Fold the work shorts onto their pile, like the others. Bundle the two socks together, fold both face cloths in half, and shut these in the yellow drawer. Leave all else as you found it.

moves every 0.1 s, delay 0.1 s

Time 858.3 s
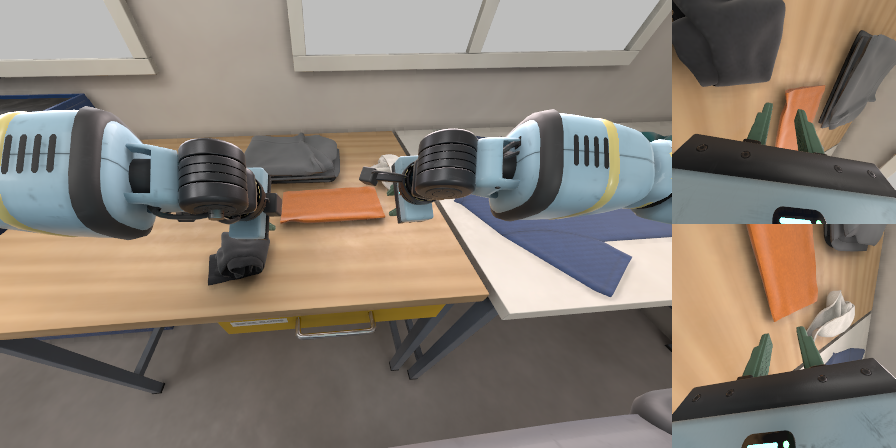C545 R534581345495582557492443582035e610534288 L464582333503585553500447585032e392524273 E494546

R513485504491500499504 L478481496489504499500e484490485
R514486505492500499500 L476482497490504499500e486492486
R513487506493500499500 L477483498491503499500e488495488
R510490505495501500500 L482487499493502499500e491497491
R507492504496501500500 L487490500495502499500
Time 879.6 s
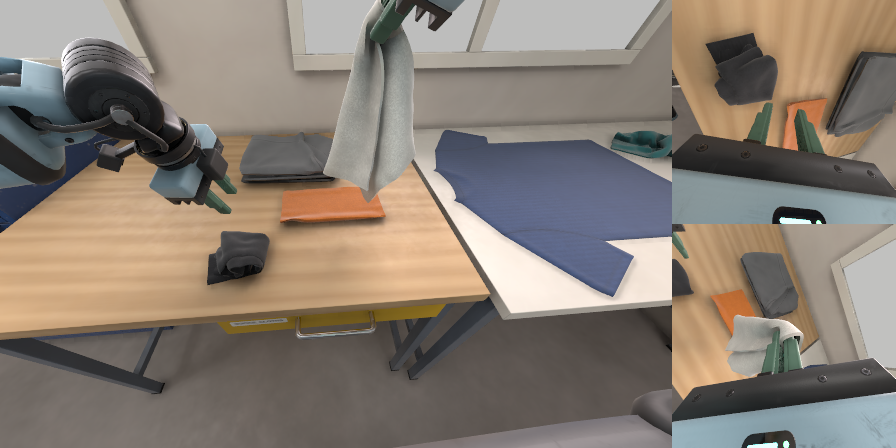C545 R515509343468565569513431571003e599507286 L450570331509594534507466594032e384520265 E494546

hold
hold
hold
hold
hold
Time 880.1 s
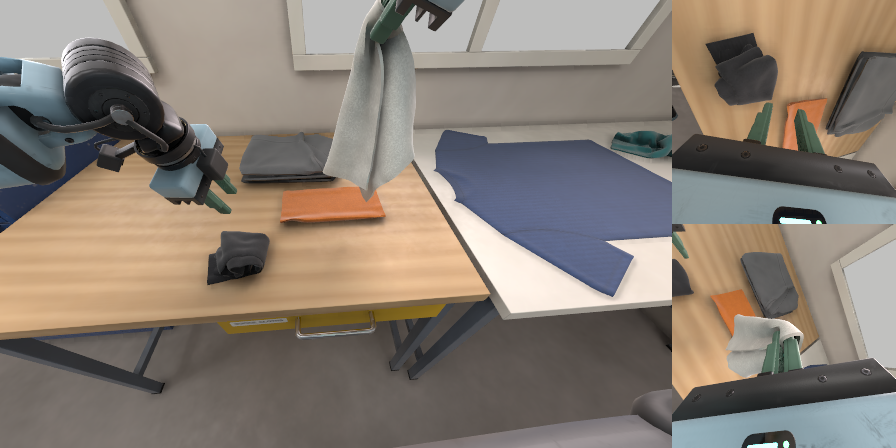C545 R515509343468565569513431571003e599507286 L450570331509594534507466594032e384520265 E494546

hold
hold
hold
hold
hold
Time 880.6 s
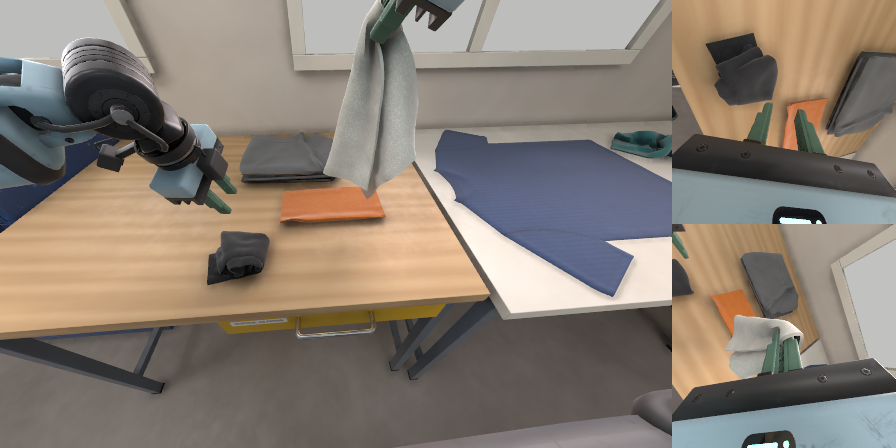C545 R515509343468565569513431571003e599507286 L450570331509594534507466594032e384520265 E494546

hold
R500500501499501501500 L500499500500500499503
R500499501497503503500 L501498499500499497500
R500499502495504505500 L502497498500498495500
R501498502494505506500 L503497498501498494500
R501498502493506507500e497497500 L504496498501497493500
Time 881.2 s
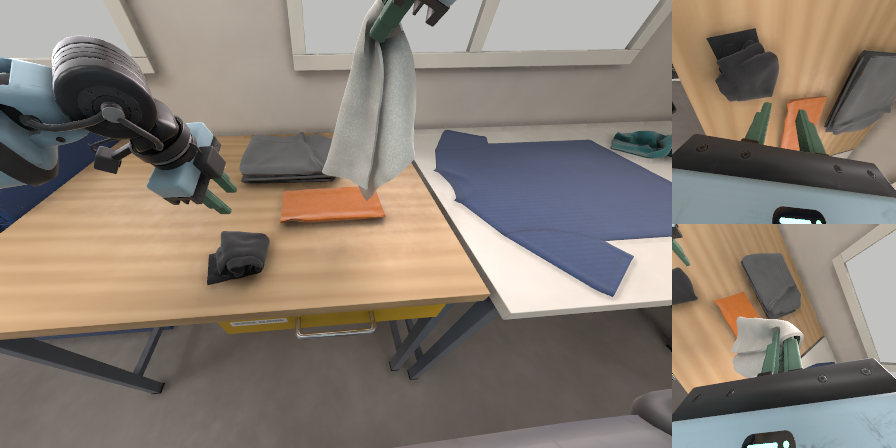C545 R515509343467567566522437574003e598507286 L450569330514593534502465594035e382521264 E494546

R501498502491507508500 L504495497501497493500
R500498503491508509500 L505495498501497492500
R500499503491508509500 L505496498500497492500
R501499503491508508500 L505496498500497492500
R501499502492507508500 L505496498501497492503
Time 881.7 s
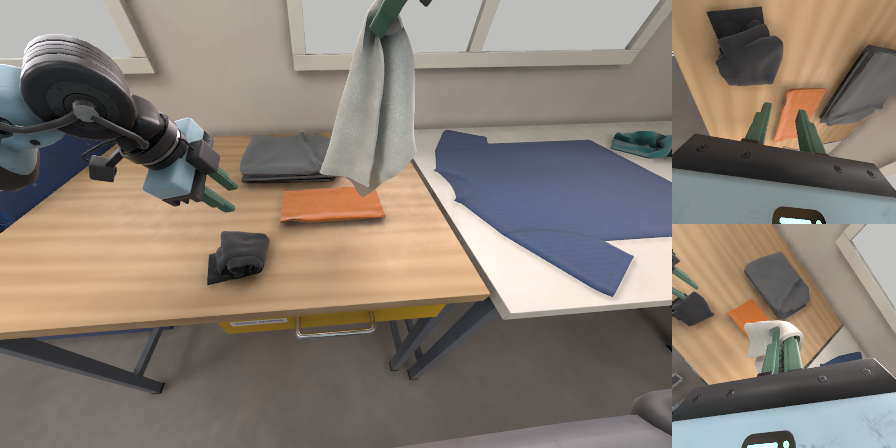C545 R515508345466573560541455579003e596506287 L453566329525590536492465593035e379523261 E494546

R500498502492507509500 L506495499501497492500
R500498502491508509500 L506495499501497492500
R500498502491508508500 L506496499501497492500
R500498502492507508500 L506497499501497492500
R500498502492507509500 L507496499501497492500
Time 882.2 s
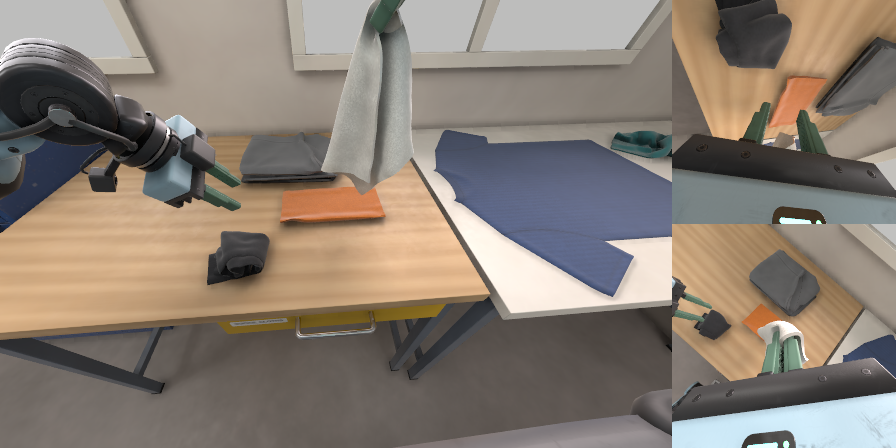C545 R515507346462576553557474578003e594507288 L456564329536584540481465592038e377526259 E494546

R500499502491507509500e500500500 L507496500501497492500
R500499502491508509500 L507496500501497492500
R500498501492508508500 L507497499500497493500
R500499501492507508500 L507497499500497493500
R500499502491507509500 L507497500501497492500
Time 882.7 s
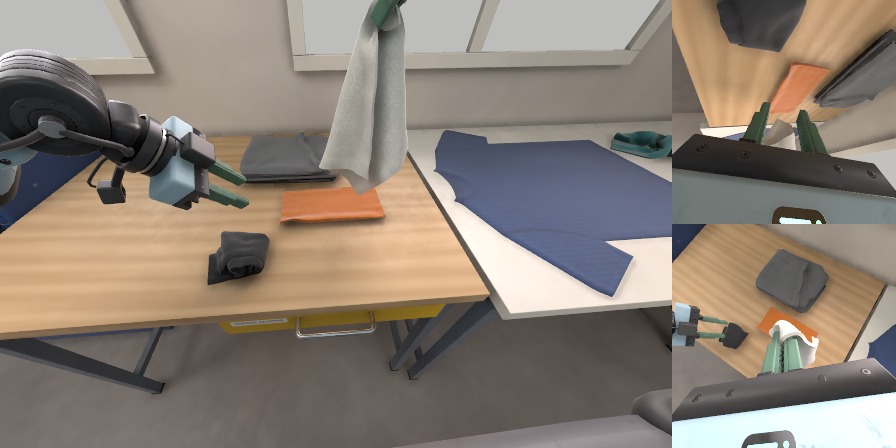C545 R515506347457577547569494572003e594507289 L460563328544579543472467590038e375528258 E494546

R500498502491507509500 L507497500501497492500
R499498501492507508500 L508497500501498492500
R500499501492508508500 L508497500501498492500e496502496
R500499502491509508500 L507498500501497492500
R501498502491509507500 L508498500501497492500
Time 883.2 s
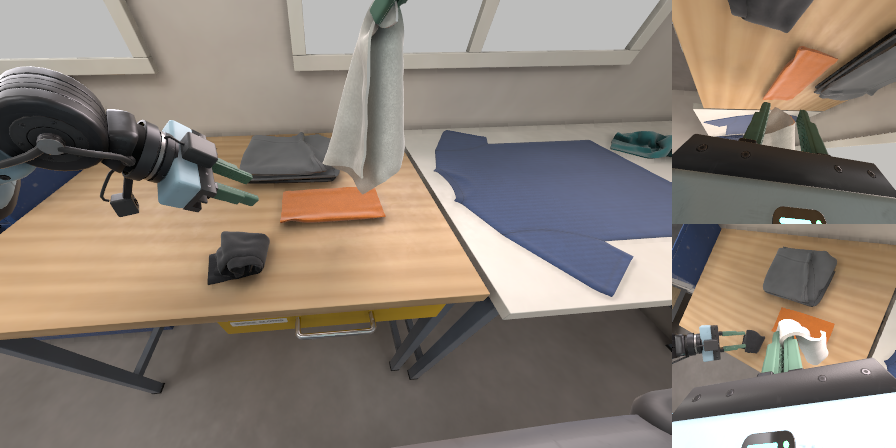C545 R515506348451577541578519559003e593509289 L464561329554570547461471587038e373530257 E494546

R500499501492508507500 L509498500501497492500
R500499501492509507500 L509497501501497492500
R501499501491509507500 L509498501501497492500
R500498501491509507500 L509498501501497492500
R500499502492509506500 L510498501501497492500
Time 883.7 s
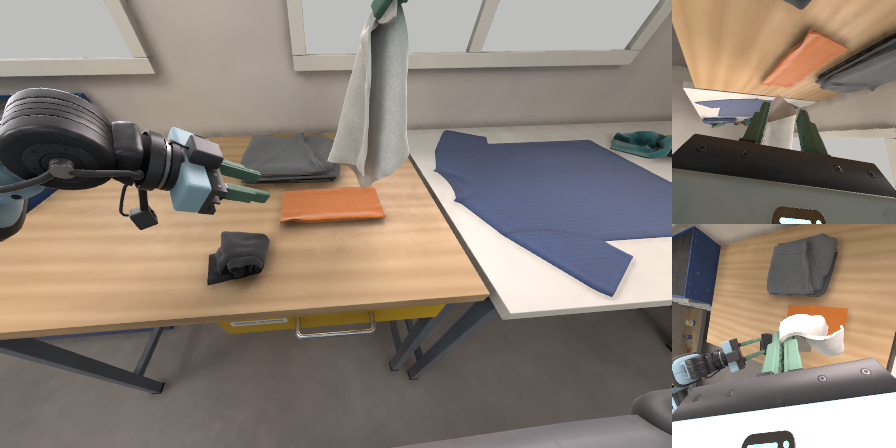C545 R515505348447577537583537541003e593509290 L469560329561560552452476584038e373533256 E494546

R500499502492509506500e500496498 L511498502500497492500
R500499501491509507500 L511498502500497493500
R500498501491509507500 L511498502501497493500
R500499501492509507500 L512498502501497492500
R500499501492509506500 L512498503501497492500e502505504
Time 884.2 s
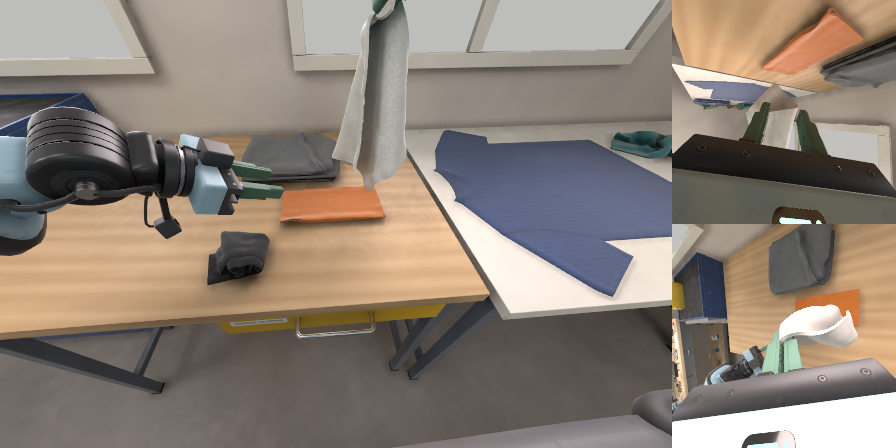C545 R515504349444576534583552520003e593508290 L475558330566551556444483581038e374536259 E494546

R500499501491509507500 L512498503501497492500e504503505
R500499501491509507500 L513498503501497492500
R500499501492509507500 L513498503501497492500
R500499501492509506500 L513498503501497492500
R500499501491509506500 L513498503501497492500
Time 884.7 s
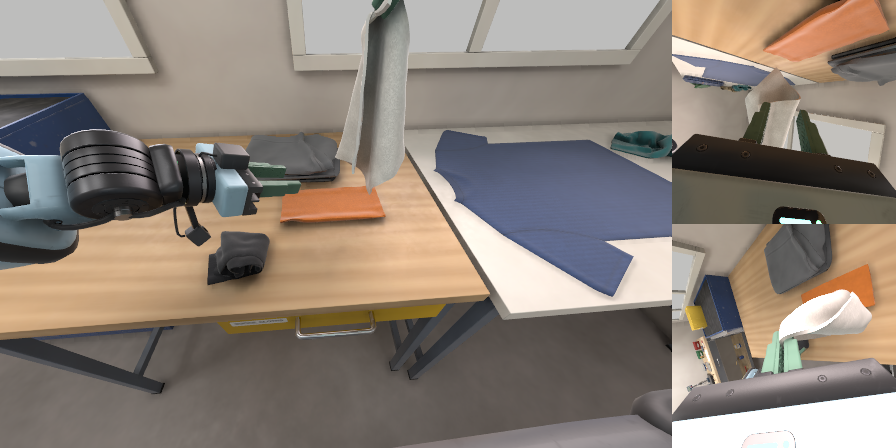C545 R515504349441574532577563497003e593509290 L482557332569539561437490577038e377540262 E494546

R499499501491509507500 L514498504501497492500
R500499501492509507500 L513499504501497493497
R500499501492508506500 L513499503501498493497
R500499501493507506500 L512498503501498493497e508514507
R499499500494506505500 L509499503501498494500
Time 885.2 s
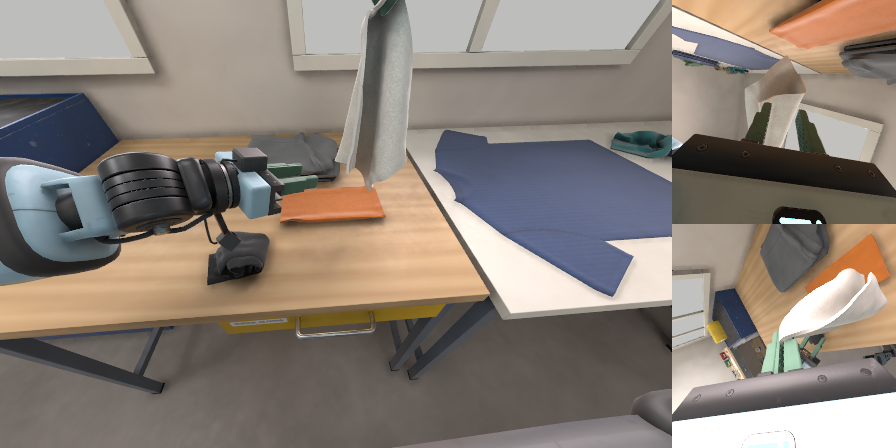C545 R515503350437571530567570476003e593510290 L489556334571529565433498574035e381549266 E494546

R500499500496504503500 L506499502500498496500
R500499500498502502500
R500500500 L501500500
hold
hold
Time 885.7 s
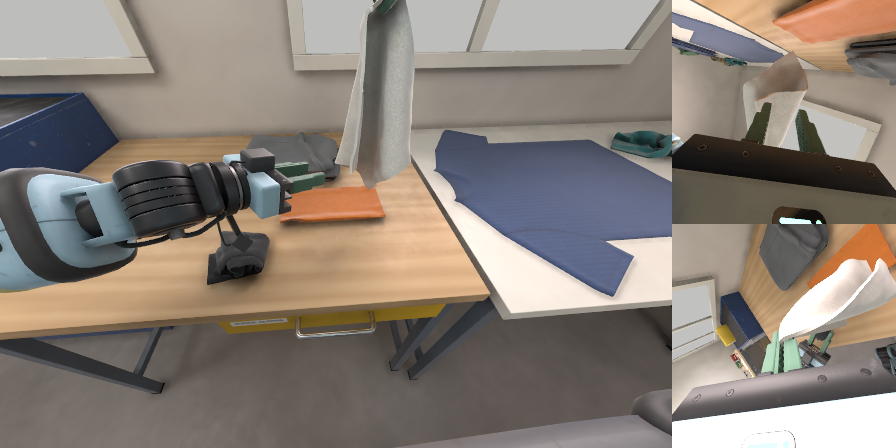C545 R515503350436570530564571471003e594510290 L490556334570526566432500573035e382551267 E494546

hold
hold
hold
hold
hold
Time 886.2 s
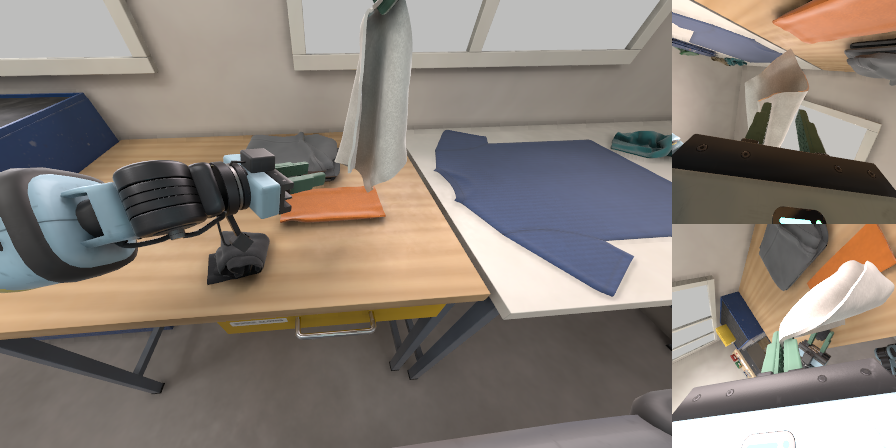C545 R515503350436570530564571471003e594510290 L490556334570526566432500573035e382551267 E494546

hold
hold
hold
hold
hold
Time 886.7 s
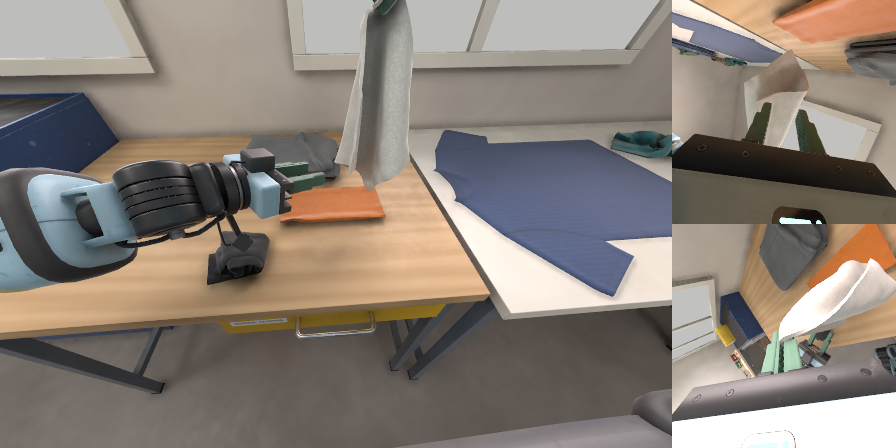C545 R515503350436570530564571471003e594510290 L490556334570526566432500573035e382551267 E494546

hold
hold
hold
hold
hold
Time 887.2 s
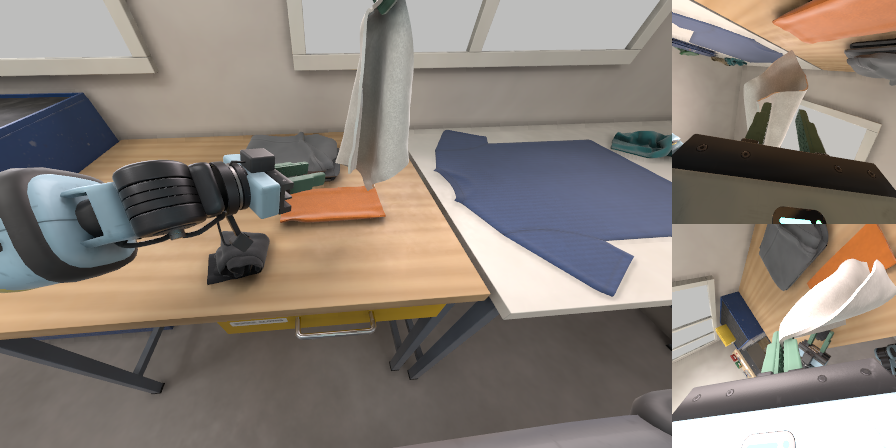C545 R515503350436570530564571471003e594510290 L490556334570526566432500573035e382551267 E494546

hold
hold
hold
hold
hold
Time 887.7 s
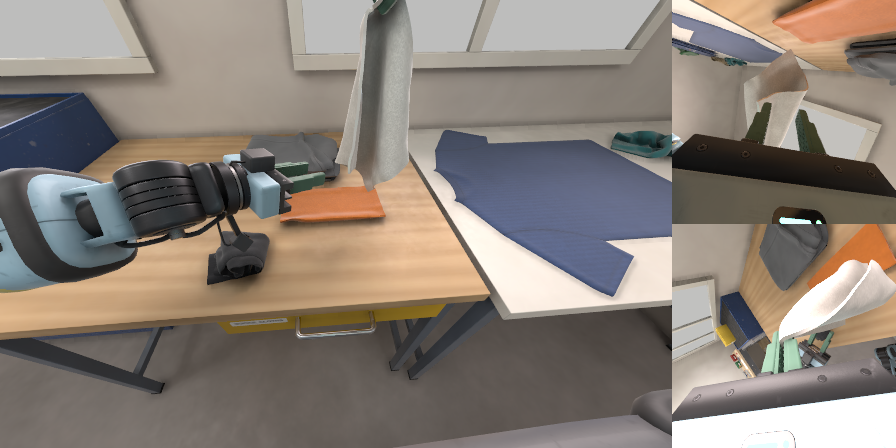C545 R515503350436570530564571471003e594510290 L490556334570526566432500573035e382551267 E494546

hold
hold
hold
L504499496500498500500
L507496493500496501500
L511494490499493501500
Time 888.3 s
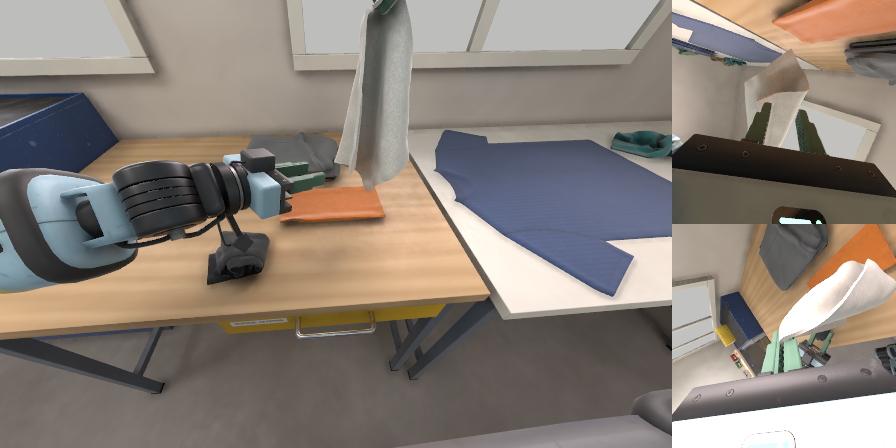C545 R515503350436570530564571471003e594510290 L491556333569526567430500572035e384552268 E494546

L514493490499490501500
L515493491499489501500
L515494493499488502500e528497520
L514496495499488502500e528494519
L513498498499489501500
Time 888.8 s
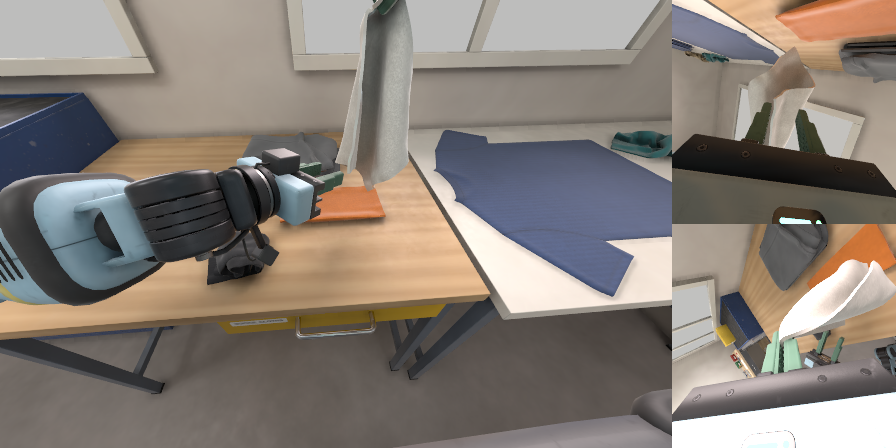C545 R515503350436570530564571471003e594510290 L499552329554529579418500557035e396552278 E494546

L512500502499493500500
L512502505
L512504510
L512505515
L511507519
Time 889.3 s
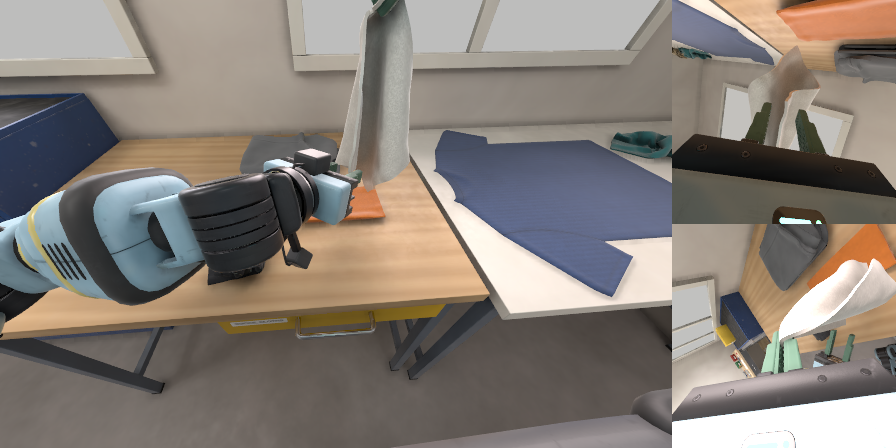C545 R515503350436571530564571471003e594511290 L505553332547530583413500550035e406554282 E494546

L509508520e509501504
L507507518
L504504513
L502502507
hold
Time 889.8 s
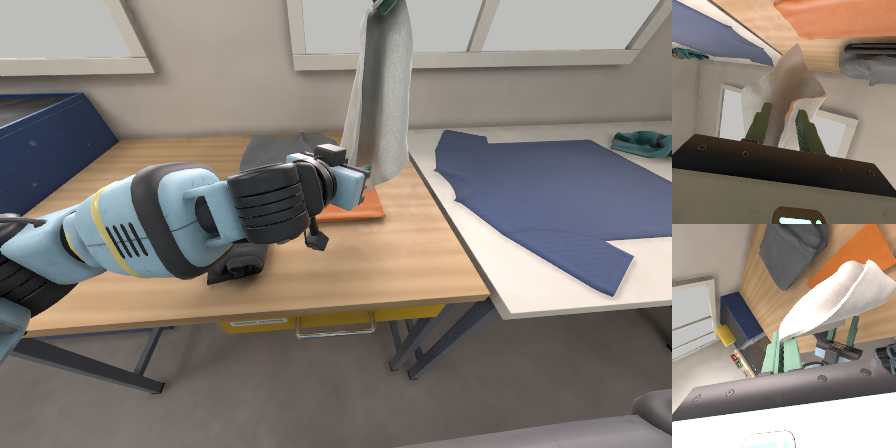C545 R515503350436570530564571471003e594510290 L509556341547531583413500550035e409554284 E494546

hold
hold
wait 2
L500500500500500500483
hold
hold
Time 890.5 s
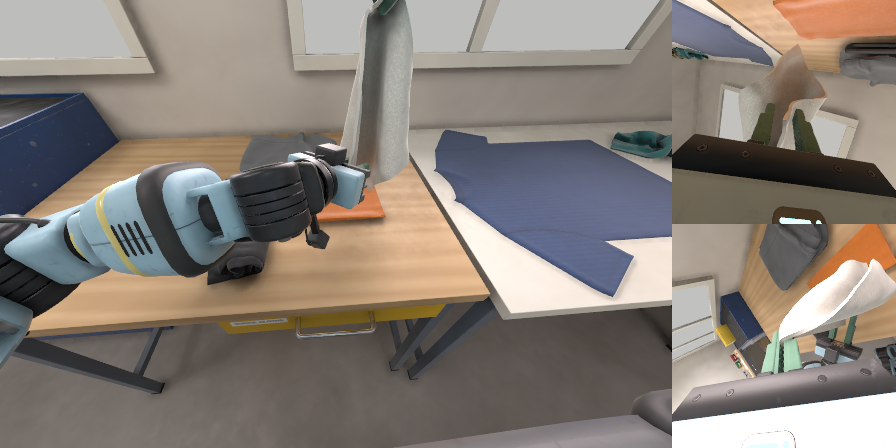C545 R515503350436570530564571471003e594510290 L509556341548530583413500550018e409554284 E494546

hold
L500500500500500500482
hold
hold
hold
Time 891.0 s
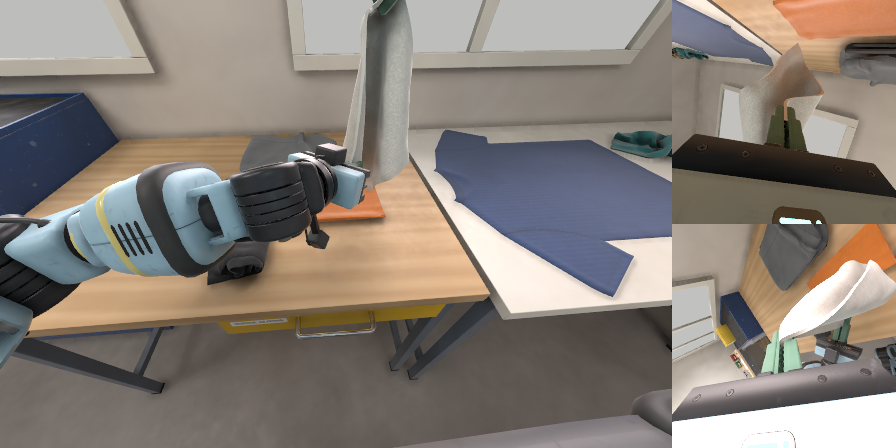C545 R515503350436570530564571471003e594510290 L509556341548530583413500550003e409554284 E494546

hold
hold
hold
hold
hold
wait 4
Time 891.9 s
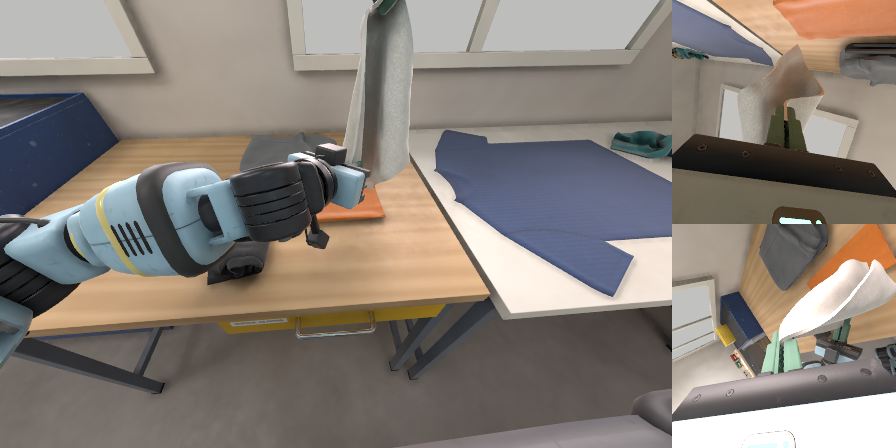C545 R515503350436570530564571471003e594510290 L509556341548530583413500550003e409554284 E494546

R501500499500498500500 L497497499499501502500
R503500498500496500500 L493492498498502505500
R504501496499493500500 L489486496498503508500
R505502494499491500500 L487483494497504509500
R506503493500489500500 L485481493496506511500
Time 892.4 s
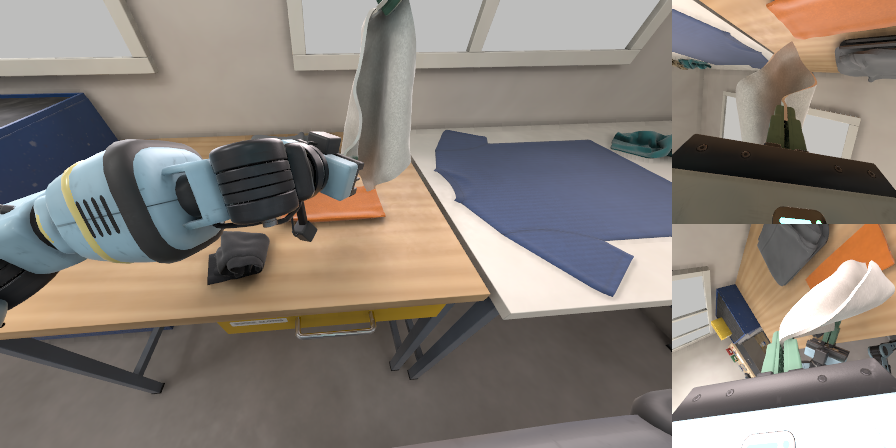C545 R516503348433571523567571477003e594512290 L505551339548538579416493554003e405546283 E494546

R507503492500487500500 L483480492496506512500
R507504491500487500500 L483480492496506512500e488467492
R506504490500487500500 L484481491495506512500
R506506490500487500500 L484483491495506513500
R506506490500487500500 L484485491496506513500
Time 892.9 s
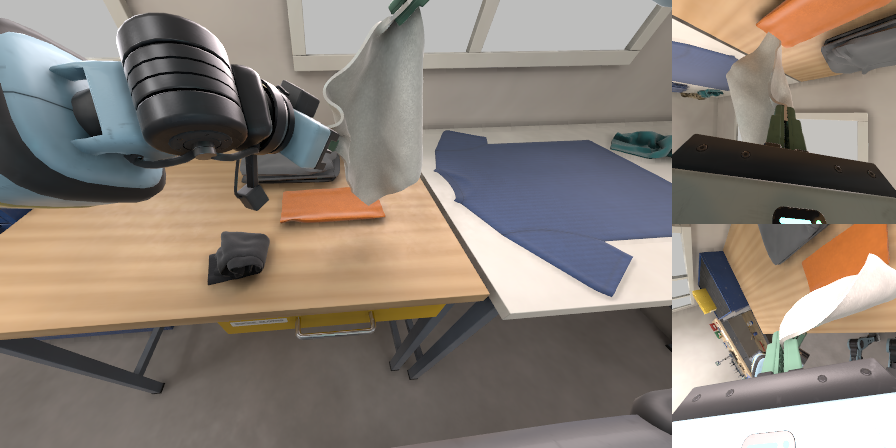C545 R520506344429570508570571492003e595515291 L497542335546553571425481563003e400533280 E494546

R505506489500487500500 L485487490496506512500
R505507489500487499500e500502501 L486488490496506512500
R505507488500487499500 L487490489496506512500
R505507488500487500500 L487493489496506512500
R505508488500487500500 L487496489495506513500
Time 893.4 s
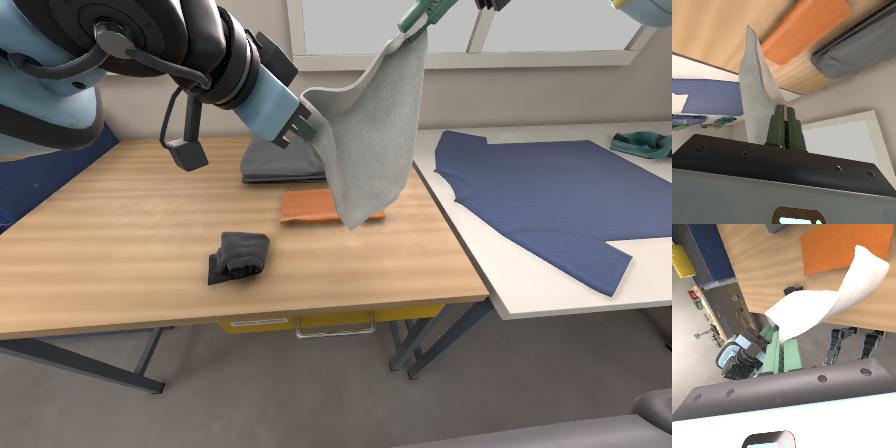C545 R523510337430571489570571511003e595518293 L489535329539569561439470574003e397522276 E494546

R504508488500487500500 L488498489495505513500
R504509487500487500500 L489499488496505512500
R504510486500487500500 L489499487496506512500
R504511486500487500500 L489499487496506512500
R504512485500487500500 L489499487496506513500
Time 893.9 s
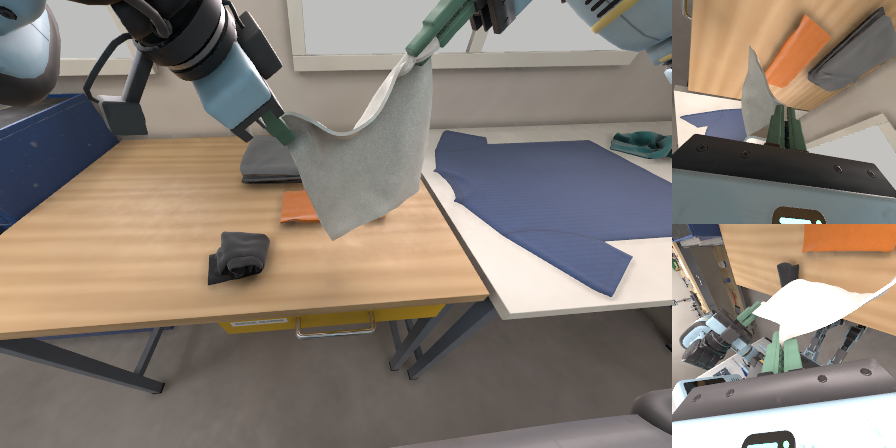C545 R525515330434571473565571527003e595522294 L482534322528581551455464582003e398516274 E494546

R503513484499487500500 L490500486495506513500
R503514483499487500500 L490500486495506512500
R503516482500487500500 L490500486496506512500
R503515482500487500500e504509500 L490499485496506512500
R503517482500487500500e504508500 L491499484496506513500e505487496
